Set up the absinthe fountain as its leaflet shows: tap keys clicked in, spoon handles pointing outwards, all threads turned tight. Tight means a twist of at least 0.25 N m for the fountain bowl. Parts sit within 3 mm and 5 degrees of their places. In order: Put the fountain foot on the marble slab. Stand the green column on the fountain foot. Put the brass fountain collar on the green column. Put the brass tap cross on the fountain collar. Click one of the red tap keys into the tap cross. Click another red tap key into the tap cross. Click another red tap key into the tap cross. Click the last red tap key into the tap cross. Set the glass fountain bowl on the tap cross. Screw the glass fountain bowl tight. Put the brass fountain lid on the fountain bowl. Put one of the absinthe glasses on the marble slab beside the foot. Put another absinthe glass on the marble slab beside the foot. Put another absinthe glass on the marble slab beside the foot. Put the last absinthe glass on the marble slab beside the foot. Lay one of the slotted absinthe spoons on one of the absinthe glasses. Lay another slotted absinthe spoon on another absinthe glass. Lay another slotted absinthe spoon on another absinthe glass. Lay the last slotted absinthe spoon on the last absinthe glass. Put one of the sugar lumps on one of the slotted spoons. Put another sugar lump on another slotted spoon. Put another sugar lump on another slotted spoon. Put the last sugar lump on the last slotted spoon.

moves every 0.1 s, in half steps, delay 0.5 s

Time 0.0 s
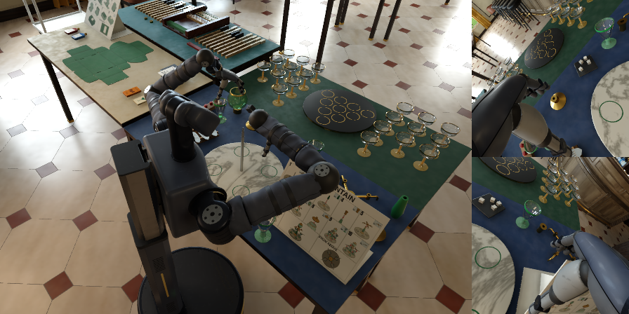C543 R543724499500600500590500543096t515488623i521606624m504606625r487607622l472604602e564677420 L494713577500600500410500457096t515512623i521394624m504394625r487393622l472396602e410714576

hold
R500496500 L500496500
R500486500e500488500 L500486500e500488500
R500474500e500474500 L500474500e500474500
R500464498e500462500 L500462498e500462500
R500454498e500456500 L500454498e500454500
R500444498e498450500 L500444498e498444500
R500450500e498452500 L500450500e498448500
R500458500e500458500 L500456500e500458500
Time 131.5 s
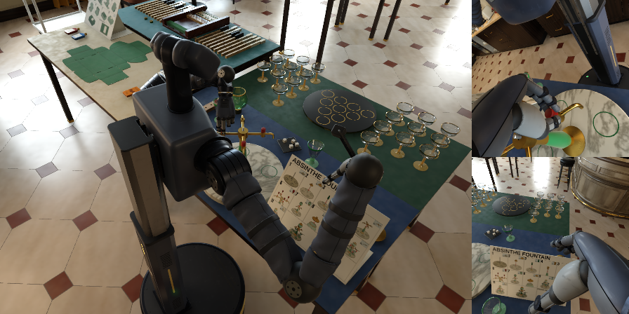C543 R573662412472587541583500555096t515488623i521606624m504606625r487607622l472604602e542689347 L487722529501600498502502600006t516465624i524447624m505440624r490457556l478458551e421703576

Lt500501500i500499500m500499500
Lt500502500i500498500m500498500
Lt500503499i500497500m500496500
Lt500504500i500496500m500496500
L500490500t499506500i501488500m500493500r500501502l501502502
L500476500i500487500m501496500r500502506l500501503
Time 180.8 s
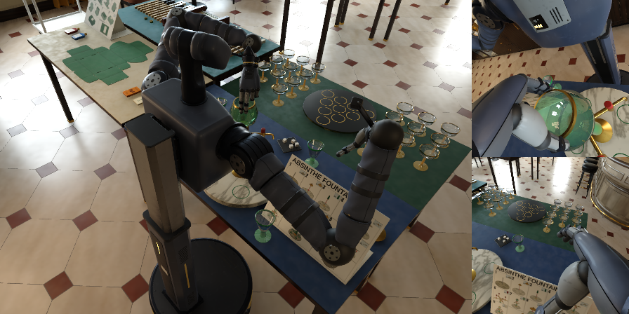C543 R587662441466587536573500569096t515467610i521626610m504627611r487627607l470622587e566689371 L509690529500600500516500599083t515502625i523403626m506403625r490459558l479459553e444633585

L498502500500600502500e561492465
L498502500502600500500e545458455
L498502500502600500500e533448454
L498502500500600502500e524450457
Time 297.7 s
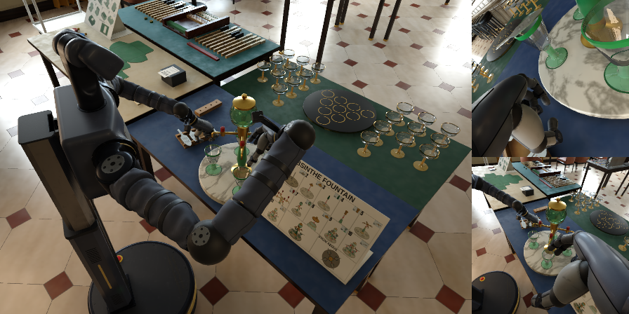C543 R513662431450587507514500599080t515499625i524594625m506594625r490541566l478539559e487654352 L466774564500600500402500479012t518473607i518434608m506457574r490460566l478461559e366704579

R503502510 L501504506500498500500 B516501565
L498502504 B517501567
B517501564
L498498498 B514501556
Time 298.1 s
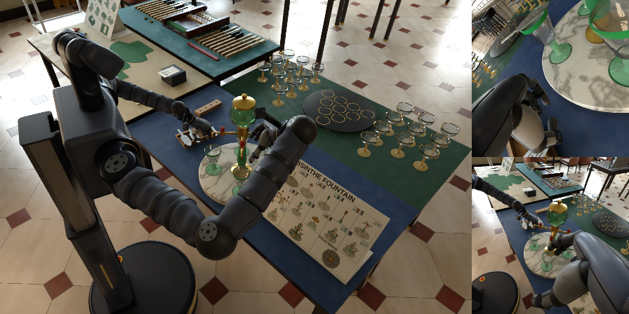C543 R515661437450587505509499600080t515499625i524594625m506594625r490541566l478539559e491654355 L462773568500600500403500475012t518473607i518434608m506457574r490460566l478461559e363704578

B511501543
B507500526
R499498494 L502498498
R499498492 L504498496500502500500
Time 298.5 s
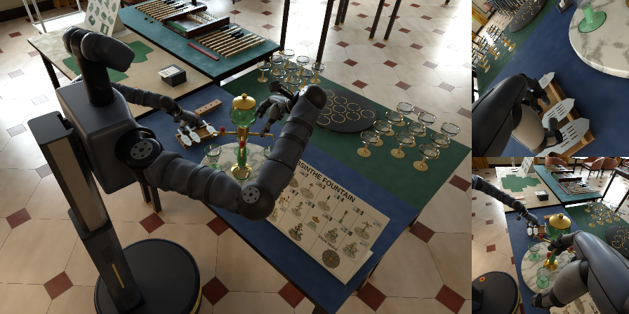C543 R521662467450587495490500599080t515499625i524594625m506594625r490541566l478539559e512654380 L444774585500600500410500456012t518473607i518434608m506457574r490460566l478461559e346704575

hold
hold
hold
hold
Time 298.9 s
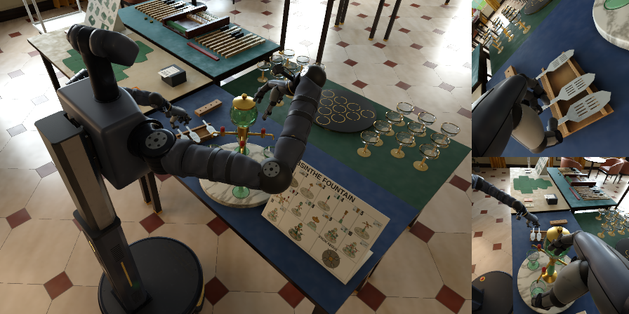C543 R522662485451587489478500598080t515499625i524594625m506594625r490541566l478539559e525654400 L431774593500600500416500446012t518473607i518434608m506457574r490460566l478461559e334704571

hold
hold
L498522498
L496542500
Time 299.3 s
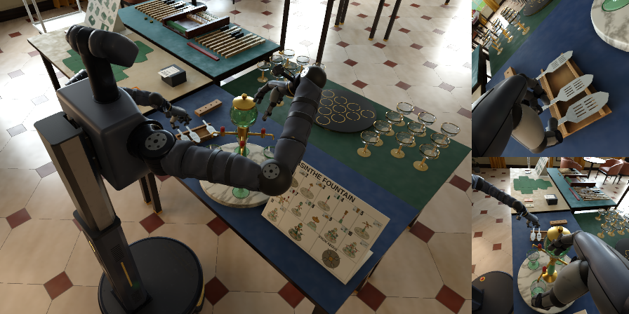C543 R522661483451587490479500598080t515499625i524594625m506594625r490541566l478539559e525654399 L432774592500600500415500447012t518473607i518434608m506457574r490460566l478461559e334704571

L496536500
hold
hold
L500498498
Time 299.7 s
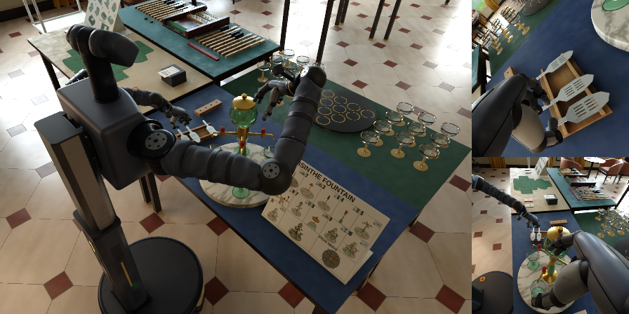C543 R522661483451587490479500598080t515499625i524594625m506594625r490541566l478539559e525654399 L432774592500600500415500447012t518473607i518434608m506457574r490460566l478461559e334704571

hold
hold
L502522502500498500500
L502544504
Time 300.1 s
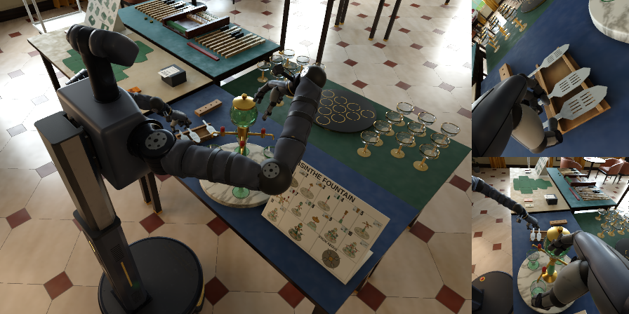C543 R522662483451587490479500598080t515499625i524594625m506594625r490541566l478539559e525654399 L432780592500600500415500447012t518473607i518434608m506457574r490460566l478461559e335707570

L502542502
L500528500t500495500i500504500
L500516498i500505500
L500508500
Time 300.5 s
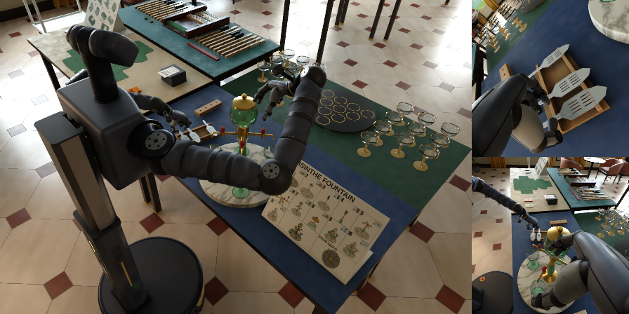C543 R522662483451587490479500598080t515499625i524594625m506594625r490541566l478539559e525654399 L432781592500600500415500447012t518473607i518434608m506457574r490460566l478461559e335708570

Lt500498500i501505500
Li501505500
Lt500498500i501505500
Lt500497500i500505500
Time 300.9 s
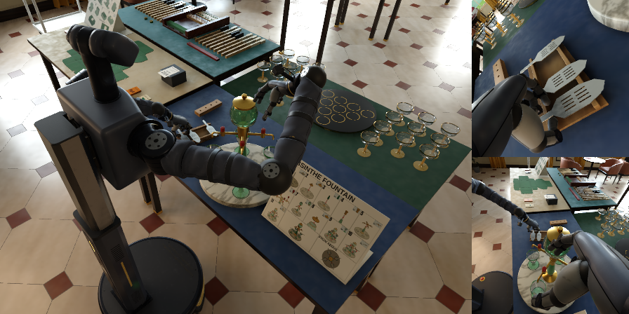C543 R522662483451587490479500598080t515499625i524594625m506594625r490541566l478539559e525654399 L432788592500600500415500447009t518471607i518436608m506457574r490460566l478461559e337711568

Lt500496500i500505500
Lt500500499i500501499
Lt501498497i501503497m500500498r500499498l501500499
Lm500500497r500500497l501500497
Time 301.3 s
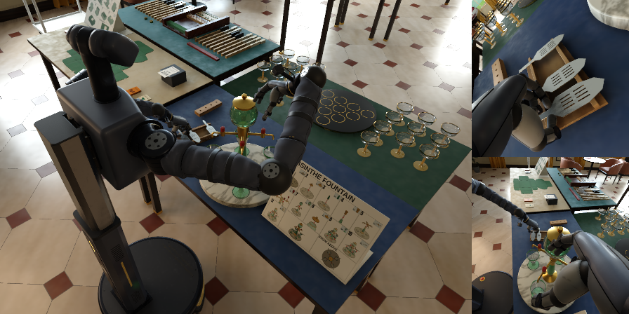C543 R522662483451587490479500598080t515499625i524594625m506594625r490541566l478539559e525654399 L432789592500600500415500447003t518467607i519442608m506457574r490460566l478461559e337712568

Lt500498499i500502499m500500497r500500497
Lm500500497r500500497
L500492500m500500497l500499498
L500482500i500502500r500499498
L500468500
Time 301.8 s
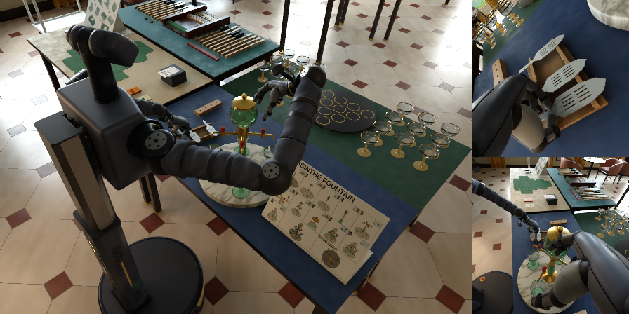C543 R522662483451587490479500598080t515499625i524594625m506594625r490541566l478539559e525654399 L432789593500600500415500447000t518465605i519445607m507457572r490460564l479461558e337712568

L500460498
L500470498
Lt500498500i500503499
hold
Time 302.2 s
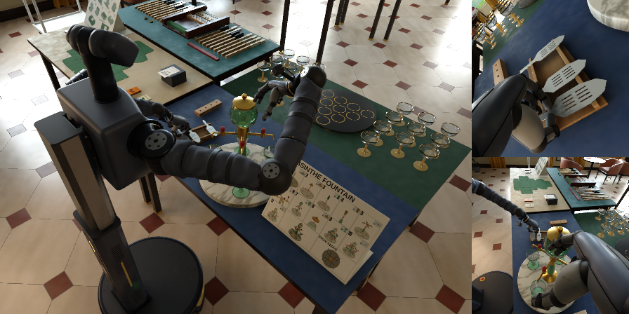C543 R522662483451587490479500598080t515499625i524594625m506594625r490541566l478539559e525654399 L432787592500600500415500447000t518465606i519445607m507456569r490459561l479460555e337711568

hold
L484468518500494496500
L469442531499488492500
L475454525
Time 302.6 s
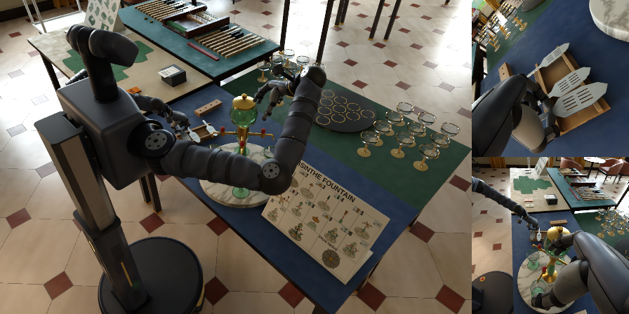C543 R522661483451587490479500598080t515499625i524594625m506594625r490541566l478539559e525654399 L432781592500600500415500447000t518465606i519445608m507457568r490459561l479460555e335708569

hold
hold
hold
hold
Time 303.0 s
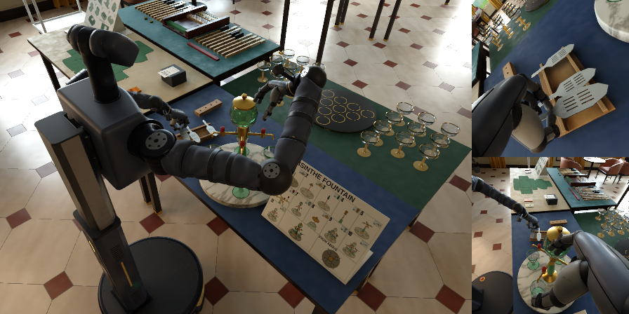C543 R522662483451587490479500598080t515499625i524594625m506594625r490541566l478539559e525654399 L430776595502600500417502444000t517465607i519446608m507457568r490459561l479460555e334707570

Le500494504
Le503480514
Le507468523
Le509464525
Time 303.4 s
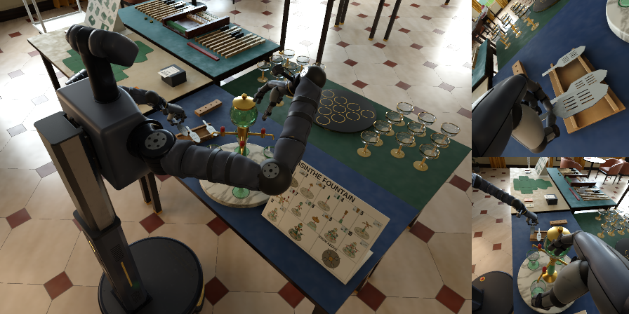C543 R522662483451587490479500598080t515499625i524594625m506594625r490541566l478539559e525654399 L428773597504600500418503442000t517465607i519446608m507457568r490459561l479460555e330702571

Le511464525
Le513464523
Le512466521
Le512468519
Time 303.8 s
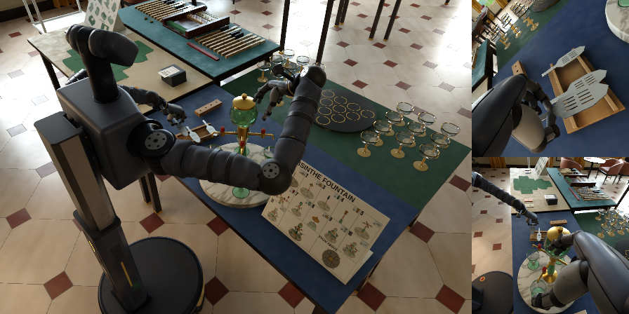C543 R522661483451587490479500598080t515499625i524594625m506594625r490541566l478539559e525654399 L428773597504600500418503442000t517465607i519446608m507457568r490459561l479460555e331698573

Le514470519
Le512470517
Le516472516
Le518472516
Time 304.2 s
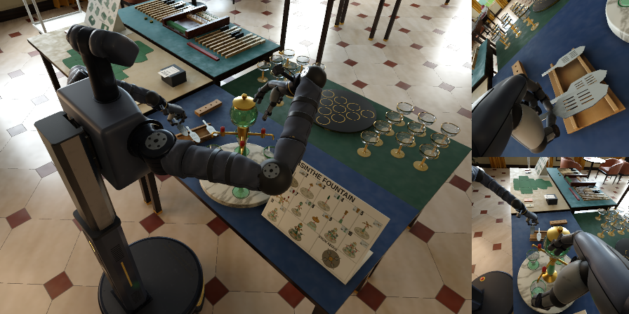C543 R522661483451587490479500598080t515499625i524594625m506594625r490541566l478539559e525654399 L428773597504600500418503442000t517465607i519446608m507457568r490459561l479460555e333693577

Le518470516
Le522470516
Le520470514
Le522470514
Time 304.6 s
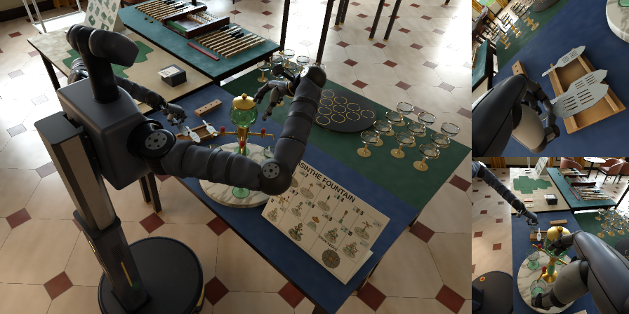C543 R522662483451587490479500598080t515499625i524594625m506594625r490541566l478539559e525654399 L428773597504600500418503442000t517465607i519446608m507457568r490459561l479460555e336686581

Le524472514
Le526470513
Le530470513
Le532466513
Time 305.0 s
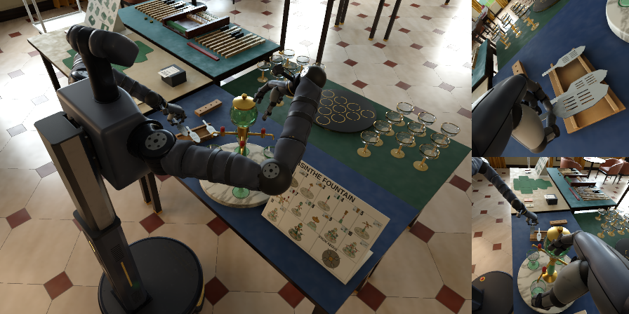C543 R522661483451587490479500598080t515499625i524594625m506594625r490541566l478539559e525654399 L428773597504600500418503442000t517465607i519446608m507457568r490459561l479460555e340680585

Le529468511
Le523478508
hold
hold
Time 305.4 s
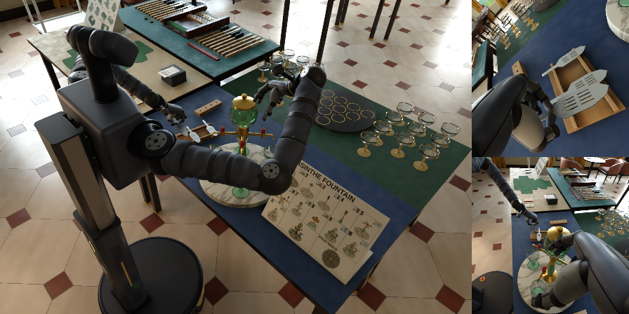C543 R522662483451587490479500598080t515499625i524594625m506594625r490541566l478539559e525654399 L428773597504600500418503442000t517465607i519446608m507457568r490459561l479460555e345674587

hold
hold
L508474495500492498500e488494497
L519446490500484496500e477494494
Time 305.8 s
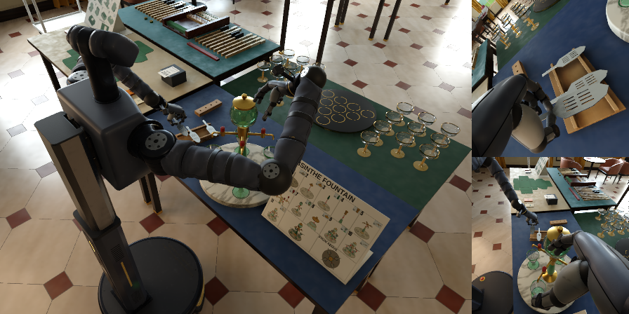C543 R522662483451587490479500598080t515499625i524594625m506594625r490541566l478539559e525654400 L428773597504600500418503442000t517465607i519446608m507457568r490459561l479460555e351668589

L526420483500476496500e473496493
L532402476500472498500e471500493
L535394474500470496500
L539400468500468496500t501497499i501503498
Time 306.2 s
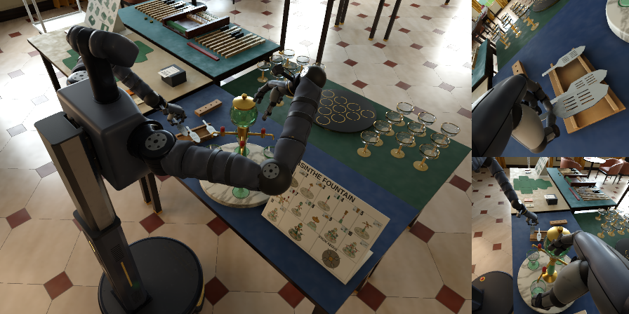C543 R522661483451587490479500598080t515499625i524594625m506594625r490541566l478539559e525655400 L428773597504600500419503442000t517465607i519446608m507457568r490459561l479460555e351668590

L545410455502466496500i501504497m500499499r500499499l500500499
L550424442502466496500t501496498m500499498r500499498
L552442426501464494500m500499498l500499498e605488519
L555458414503462494500m500500498e634494512
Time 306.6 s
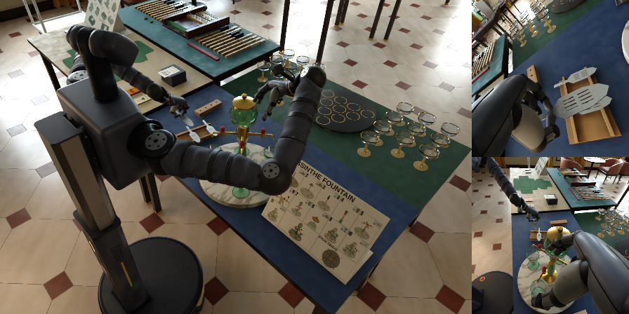C543 R522661483451587490479500598080t515499625i524594625m506594625r490541566l478539559e525654399 L435754593507600501431505428000t517465607i519446608m507457568r490459561l479460555e346667588

L552480406503464494500e649506500
L546502403502468496500e653514483
L539524399502472498500e649536468
L533540398504474498500e638560455
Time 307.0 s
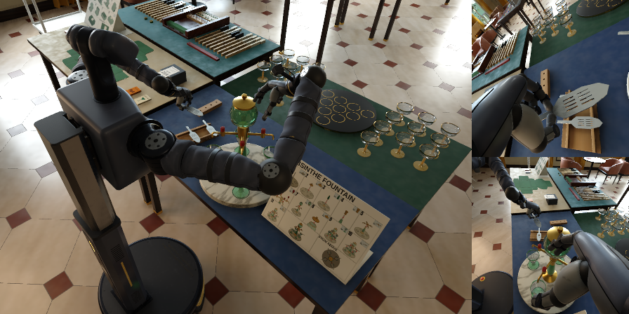C543 R522662483451587490479500598080t515499625i524594625m506594625r490541566l478539559e525654399 L444736582510599503452508413000t518465607i519446608m507456567r490458560l478460554e354664590

L529550396504476498500e625574442
L527550398502478498500e611572430
L526550405502480498500e601554425
L521548417502482498500e589528426
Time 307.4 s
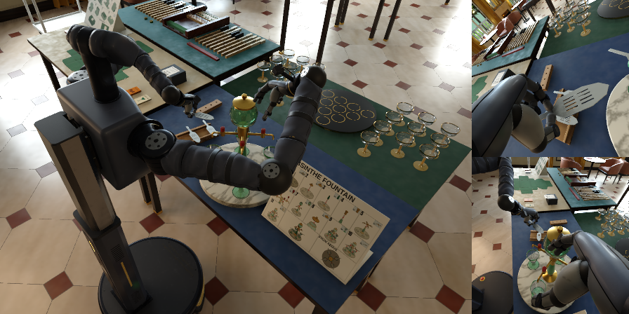C543 R522661483451587490479500598080t515499625i524594625m506594625r490541566l478539559e525654399 L455734559513599509478511403000t518465606i519446608m507456565r490458559l478459553e392667588

L515546448502488498500e557518448
L506542477e523516473
L500524496r500500499e503514492
L498508502t501497499e498504500
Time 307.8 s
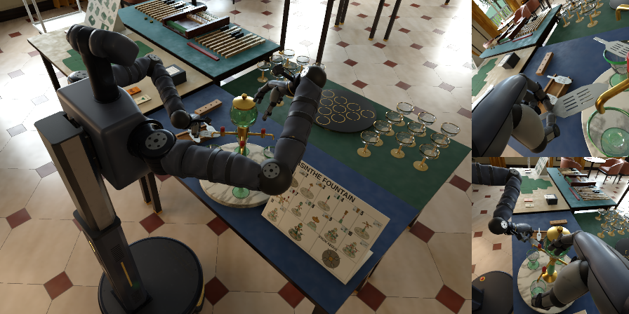C543 R522662483451587490479500598080t515499625i524594625m506594625r490541566l478539559e525654399 L461743540512598512493513401000t518465606i519446608m507456565r490458559l478459553e412679578

Lt500498499
Li500503498m500500501r500500501l500501501
L502498498
Lm500500502r500500502l501501502
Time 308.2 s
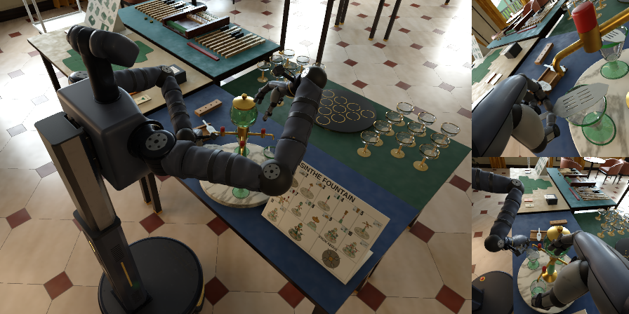C543 R522662483451587490479500598080t515499625i524594625m506594625r490541566l478539559e525654399 L463753531512598515501515401000t518465606i519446608m507456565r490458559l478459553e425684566

L500502500494498497500
L498510500487498493500
L498516500485500492500
L500516502491500495500
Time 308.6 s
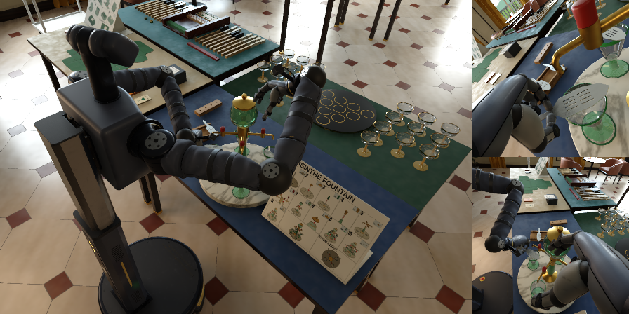C543 R522662483451587490479500598080t515499625i524594625m506594625r490541566l478539559e525654399 L463753531512598514500514401000t517465606i519446608m507456566r490458559l478460553e425685566

L500512500496500498500t500499500i500501499
L500508500t500501500i500501500
Lt500502500i500499500
Lt500504501i500497500
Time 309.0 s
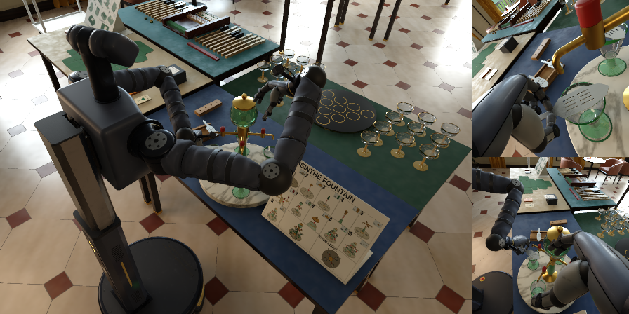C543 R522662483451587490479500598080t515499625i524594625m506594625r490541566l478539559e525654399 L463754530515598509502508400000t517465606i519446608m507456567r490458560l479460555e423686567

Lt500504501i499496500
Lt500507501i499489500m500500502r500501501l500500501
Lt500506500r500501503l500500502
Lt500503499i499493500m500500502r500502503l500500503
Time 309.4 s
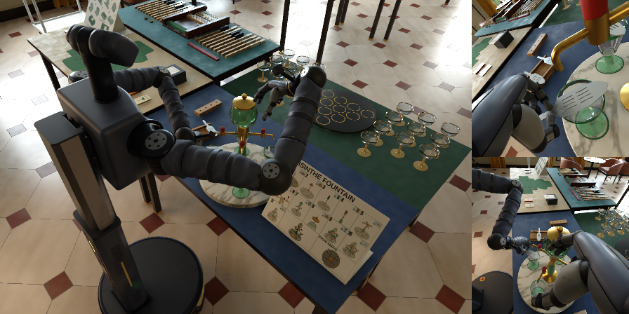C543 R522662483451587490479500598080t515499625i524594625m506594625r490541566l478539559e525654399 L464757530517598505502505400000t517465606i519445608m507456567r490458560l479460555e421687569

L498494498t500500499m500501505r500501503l500500502
L496484498l500500502
L494470499r500500502
L492454499e501476508
